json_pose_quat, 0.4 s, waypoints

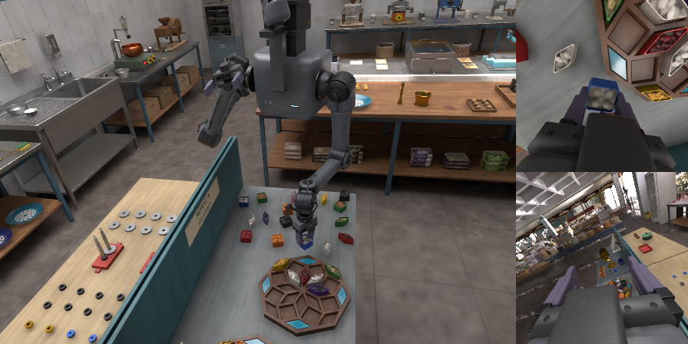R 501 -1 775, 95 30 -8, 27 -93 -26, 94. L 389 241 94, 0 0 -100, 90 -43 0, 50. Base. Camera 1345 674 1143, -69 -46 -55, -51 86 -8
{"right": {"position": [0.501, -0.001, 0.775], "rotation": [0.192, -0.734, -0.014, -0.651], "gripper": 0.094}, "left": {"position": [0.389, 0.241, 0.094], "rotation": [0.001, 0.846, 0.534, 0.001], "gripper": 0.050}, "base": [0.000, 0.000, 0.000]}

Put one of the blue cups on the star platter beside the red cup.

{"right": {"position": [0.502, -0.001, 0.776], "rotation": [0.192, -0.734, -0.015, -0.651]}, "left": {"position": [0.389, 0.242, 0.095], "rotation": [0.000, 0.847, 0.531, 0.001], "gripper": 0.045}, "base": [0.070, -0.060, 0.189]}
